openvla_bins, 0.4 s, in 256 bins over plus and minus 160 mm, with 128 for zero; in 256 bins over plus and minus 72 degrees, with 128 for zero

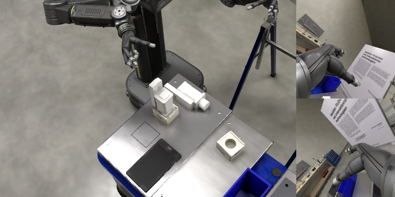R -14 -148 1208, 80 51 -31, -60 71 -37, 81, tips 13 -11 103, 20 89 104, 5 90 105, -9 34 56, -18 33 50. L 431 -344 1377, -75 56 -36, -60 -33 73, 81, tips 13 10 103, 18 -89 104, 3 -89 105, -11 -90 102, -24 -88 86. Camera 2224, -11 -52 -85

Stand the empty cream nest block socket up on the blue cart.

159 161 160 167 144 101 255 128 128 128 128 128 128 128 128 128 128 128 128 128 128 128 128 128 128 128 128 128 255 128 128 128 128 128 128 128 128 128 128 128 128 128 128 128
